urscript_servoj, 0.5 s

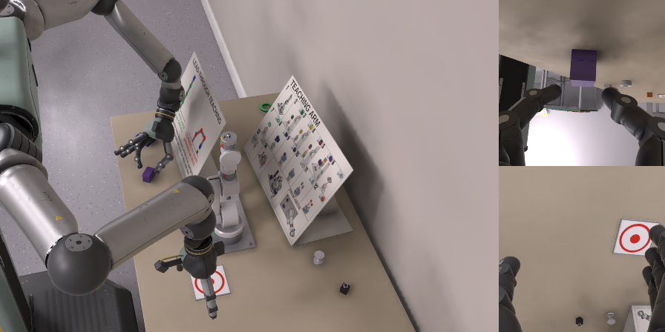R joints 118 74 -127 118 -77 2 33, 418 -406 200, 0 1 -100, -15 99 1, 126, tips 0 -74 144, 23 72 147, 0 72 146, -23 72 147. L joints 78 43 -124 85 -40 45 -81, 389 163 46, -47 -63 -62, 80 -60 0, 40, tips 0 29 145, 23 -102 129, 0 -28 147, -23 -102 129. Torso joints 700. Base. Camera 255 -1233 1432, 22 67 -71, 96 -28 3
servoj([2.0526, 1.2911, -2.2194, 2.0557, -1.3416, 0.0297, 0.5766]) # right
rq_move(0) # right
set_thumb([0.000, -0.074, 0.144]) # right
set_index([0.023, 0.072, 0.147]) # right
set_middle([0.000, 0.072, 0.146]) # right
set_ring([-0.023, 0.072, 0.147]) # right
servoj([1.3641, 0.7474, -2.1651, 1.4882, -0.7018, 0.7921, -1.4191]) # left
rq_move(174) # left
set_thumb([0.000, 0.029, 0.145]) # left
set_index([0.023, -0.102, 0.129]) # left
set_middle([0.000, -0.028, 0.147]) # left
set_ring([-0.023, -0.102, 0.129]) # left
set_torso([0.700])
set_base([0.000, 0.000, 0.0000])

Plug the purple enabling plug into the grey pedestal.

rq_move(1) # right
set_thumb([0.000, -0.074, 0.145]) # right
servoj([1.5438, 0.8447, -2.1700, 1.8780, -0.7575, 0.2928, -1.2781]) # left
set_thumb([0.000, 0.029, 0.144]) # left
set_index([0.023, -0.103, 0.129]) # left
set_middle([0.000, -0.028, 0.146]) # left
set_ring([-0.023, -0.102, 0.130]) # left
set_base([0.000, 0.000, 0.0002])
